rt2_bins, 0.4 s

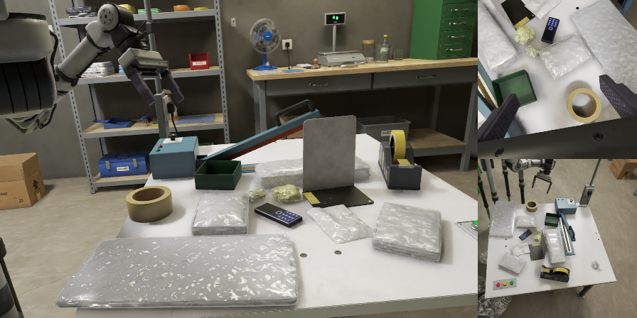R 528 21 267, 19 -54 -82, -86 -49 12, 110. Camera 161 -727 375, 58 75 -32, 78 -62 -6

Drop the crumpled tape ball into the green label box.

0 153 104 107 137 133 155 46
